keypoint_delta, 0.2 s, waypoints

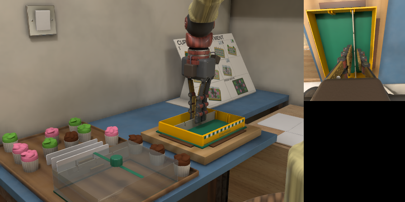R 136 325 966, 0 100 0, -70 1 71, 14. Camera 393, 0 28 96, 100 0 0

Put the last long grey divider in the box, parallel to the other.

R494482495
